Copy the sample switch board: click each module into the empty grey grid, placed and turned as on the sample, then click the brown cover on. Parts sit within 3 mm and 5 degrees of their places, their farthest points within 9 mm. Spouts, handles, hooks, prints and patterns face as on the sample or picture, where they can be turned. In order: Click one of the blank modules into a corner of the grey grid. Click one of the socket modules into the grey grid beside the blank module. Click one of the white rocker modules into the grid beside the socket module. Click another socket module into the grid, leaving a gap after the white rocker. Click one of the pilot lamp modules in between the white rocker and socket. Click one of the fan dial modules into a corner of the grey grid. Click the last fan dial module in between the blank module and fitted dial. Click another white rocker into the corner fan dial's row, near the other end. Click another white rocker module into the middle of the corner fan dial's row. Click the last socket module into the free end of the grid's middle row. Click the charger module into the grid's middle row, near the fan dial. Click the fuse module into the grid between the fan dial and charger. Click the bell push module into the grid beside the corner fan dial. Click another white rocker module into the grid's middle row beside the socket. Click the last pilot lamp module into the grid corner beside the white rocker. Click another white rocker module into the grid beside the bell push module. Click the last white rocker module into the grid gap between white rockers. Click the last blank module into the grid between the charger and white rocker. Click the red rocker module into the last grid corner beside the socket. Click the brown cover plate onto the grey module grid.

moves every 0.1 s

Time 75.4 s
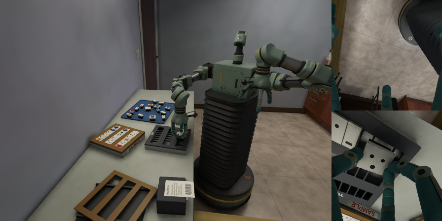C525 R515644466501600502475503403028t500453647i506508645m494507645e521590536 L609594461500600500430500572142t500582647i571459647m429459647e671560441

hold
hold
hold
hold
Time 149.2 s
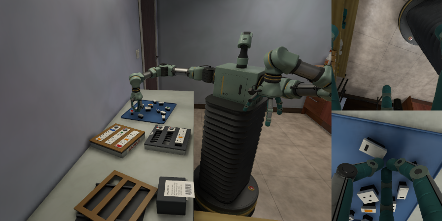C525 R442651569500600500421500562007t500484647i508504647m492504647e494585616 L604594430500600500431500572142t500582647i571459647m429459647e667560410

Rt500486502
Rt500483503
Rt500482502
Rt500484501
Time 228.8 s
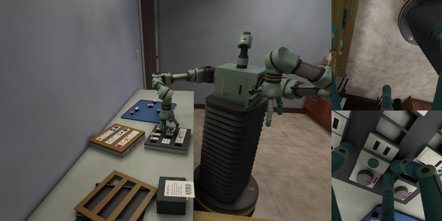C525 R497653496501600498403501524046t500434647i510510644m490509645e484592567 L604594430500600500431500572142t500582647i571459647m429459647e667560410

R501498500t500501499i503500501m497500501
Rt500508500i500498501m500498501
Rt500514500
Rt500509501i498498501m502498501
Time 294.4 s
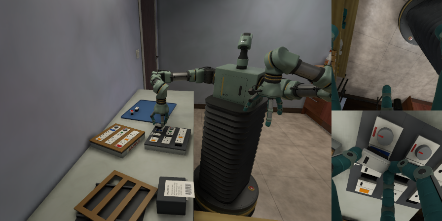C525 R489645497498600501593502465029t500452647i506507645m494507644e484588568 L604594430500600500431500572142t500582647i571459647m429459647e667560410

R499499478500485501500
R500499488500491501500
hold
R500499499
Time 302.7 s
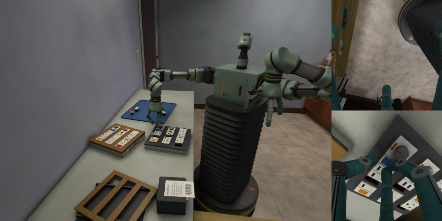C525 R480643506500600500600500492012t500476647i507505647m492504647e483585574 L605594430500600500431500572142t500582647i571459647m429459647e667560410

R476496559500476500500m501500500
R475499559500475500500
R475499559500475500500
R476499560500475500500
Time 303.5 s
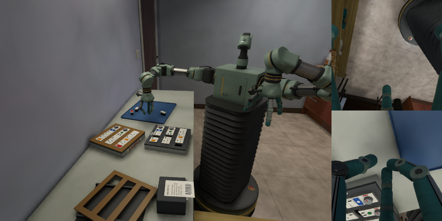C525 R464643543500600499589500545012t500475647i507504647m493504647e490583607 L604594430500600500431500572142t500582647i571459647m429459647e667560410

R476499559501475500500
R477499560501475500500
R476499559500475500500
R476499560500475500500
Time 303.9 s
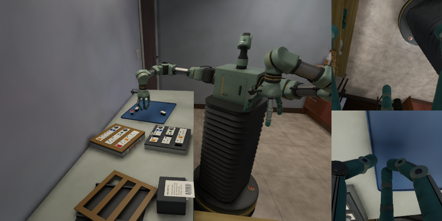C525 R455643562500600500574500567012t500475647i508504647m493504647e495583618 L604594430500600500431500572142t500582647i571459647m429459647e667560410

R476498559500475501500
R477498559500475501500
R477498559500475501500
R477499559501475500500
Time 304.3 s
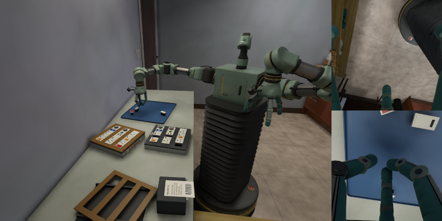C525 R447643580500600499553501585012t500475647i508504647m493504647e500585626 L604594430500600500431500572142t500582647i571459647m429459647e667560410

R476500559501475500500
R477505558501476500500
R478511555500477501500
R484518543500482501500
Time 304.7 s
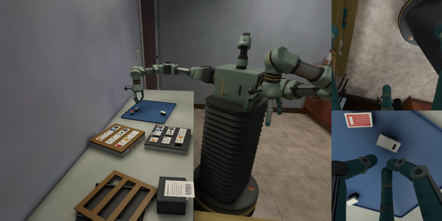C525 R439645598500600499530500595012t500475647i508504647m493504647e502585629 L604594430500600500431500572142t500582647i571459647m429459647e667560410

R490522529500488501500
R496517514
hold
hold
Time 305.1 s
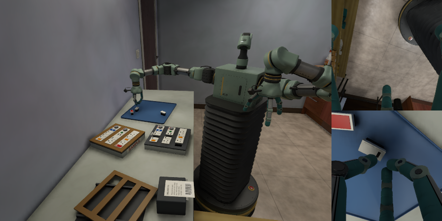C525 R436651604500600500523500597012t500475647i508504647m493504647e502587630 L604594430500600500431500572142t500582647i571459647m429459647e667560410

R501499500500499500500
hold
hold
hold
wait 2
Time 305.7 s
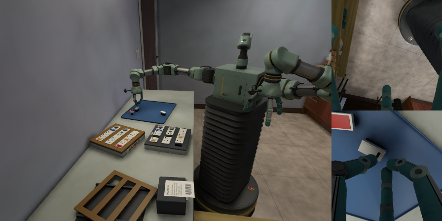C525 R436651604500600500522500598012t500475647i508504647m493504647e502587629 L604594430500600500431500572142t500582647i571459647m429459647e667560410

hold
R502497499
hold
hold
R502498499
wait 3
Rt500485501i503502500m497501500
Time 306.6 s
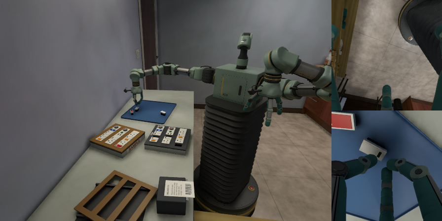C525 R437651603500600500522500598013t500475647i508504647m493504647e502587629 L604594430500600500431500572142t500582647i571459647m429459647e667560410

Rt500481502i503502499
Rt500481502
Rt500482500m499501500
Rt500484498
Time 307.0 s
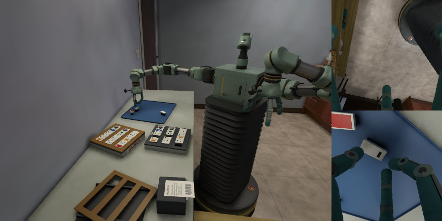C525 R437651603500600500522500598033t500450649i510506646m490505647e502587629 L604594430500600500431500572142t500582647i571459647m429459647e667560410

Rt500487498
hold
hold
hold
R502508499501501501500e498496497
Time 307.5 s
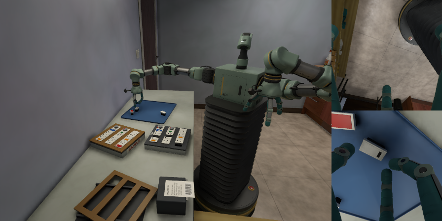C525 R437651603500600500522500598040t500440647i510506646m490506647e502587629 L604594430500600500431500572142t500582647i571459647m429459647e667560410

R502518499
R502523499
R502523499500501500500
R502515500
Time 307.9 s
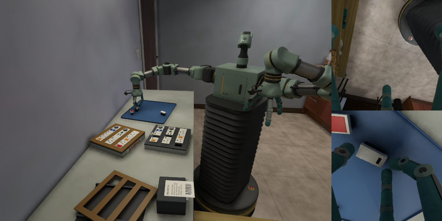C525 R437657603500600500523500597040t500440647i510506646m490506647e502586629 L604594430500600500431500572142t500582647i571459647m429459647e667559410

R501507500
hold
hold
hold
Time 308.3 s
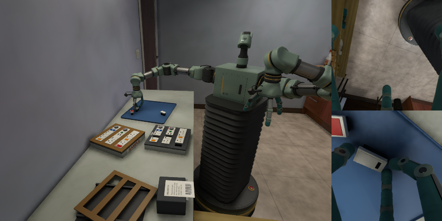C525 R437659603500600500523500597040t500440647i510506646m490506647e501587628 L604594430500600500431500572142t500582647i571459647m429459647e667560410

Rt500522500i488493492m511494493
hold
Rt500519499i489493493m510494493
Rt500525496i488491491m512491491
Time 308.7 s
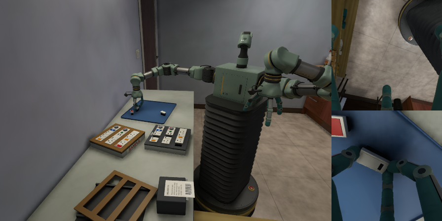C525 R437659603500600500523500597029t500449648i506505644m494505645e501587628 L604594430500600500431500572142t500582647i571459647m429459647e667560410

R502498500i489491491
hold
Rt500522496i489489491m511489491
hold
hold
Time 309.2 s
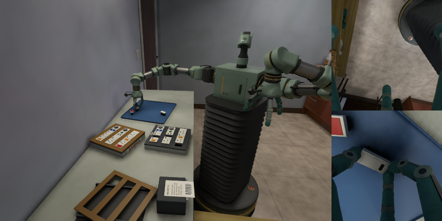C525 R437659603500600500523500597029t500451648i506506644m494507645e501587628 L604594430500600500431500572142t500582647i571459647m429459647e667559410

R501484500
R502470499
R504456491500497500500
R507452481500493500500
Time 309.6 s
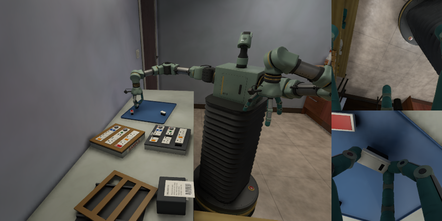C525 R437651602500600500522500598029t500451648i506506644m494507645e502586629 L604594430500600500431500572142t500582647i571459647m429459647e667559410

R512462463500486500500
R516475448500481500500
R520488437500477500500
R521495433500475500500
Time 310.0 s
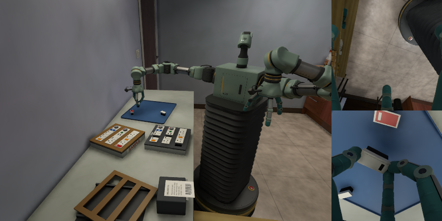C525 R442643586500600500502500600028t500451648i506506644m494507645e501584627 L604594430500600500431500572142t500582647i571459647m429459647e667559410

R523499432499475499500
R523500431499474499500
R523500431499474499500e481495468
R522500431499474500500e480493464
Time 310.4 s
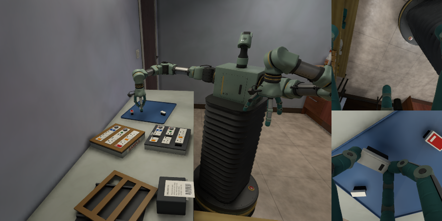C525 R449644564500600500473500596028t500451648i506506644m494507645e496583619 L604594430500600500431500572142t500582647i571459647m429459647e667559410

R522500431499475500500
R523499431499475500500
R523499431499475499500
R523499431499474499500
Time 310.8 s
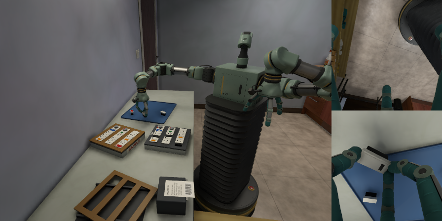C525 R456644542501600499448501585028t500451648i506506644m494507645e490581607 L604594430500600500431500572142t500582647i571459647m429459647e667559410

R522500431499474500500
R522500431499474500500
R522500432499475500500
R522500432498475500500
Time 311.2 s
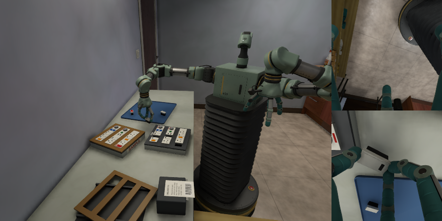C525 R463644520501600499426502567028t500451648i506506644m494507645e485580590 L604594430500600500431500572142t500582647i571459647m429459647e667559410

R522499432498475500500
R522499432498475500500
R522499432499475500500
R522500434499475500500
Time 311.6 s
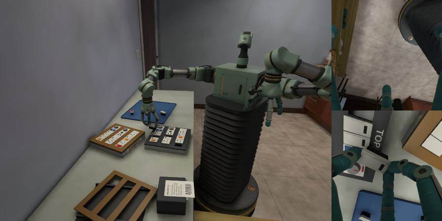C525 R471644498502600498410503544028t500451648i506506644m494507645e484579571 L604594430500600500431500572142t500582647i571459647m429459647e667559410

R519500444499479500500
R515500456499483500500
R509499474
hold
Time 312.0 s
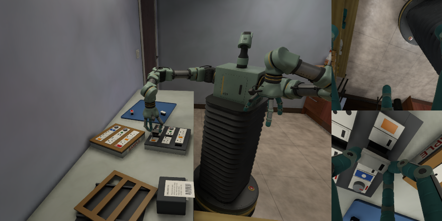C525 R475645484502600498404503527028t500451648i506506644m494507645e485579556 L604594430500600500431500572142t500582647i571459647m429459647e667559410

R502499497
hold
hold
hold
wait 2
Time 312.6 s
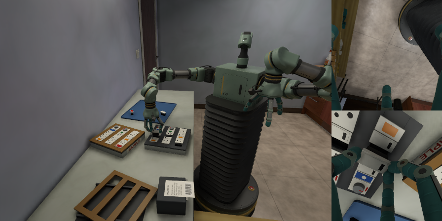C525 R475645484502600498404503527028t500451648i506506644m494507645e486579555 L604594430500600500431500572142t500582647i571459647m429459647e667559410

R500499502
R499499503
hold
R500499502
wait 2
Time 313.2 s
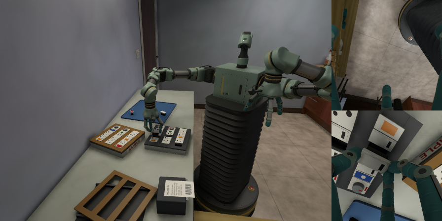C525 R475645484502600498404503527028t500451648i506506644m494507645e486579555 L604594430500600500431500572142t500582647i571459647m429459647e667559410

R501505501500499500500
R501510501
R501514501
R501515501
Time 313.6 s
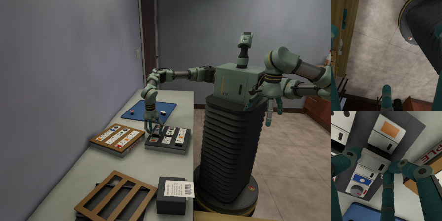C525 R475648484503600498403503526028t500451648i506506644m494507645e486581555 L604594430500600500431500572142t500582647i571459647m429459647e667559410

R501514501
R501514501
R501512501
R501511501
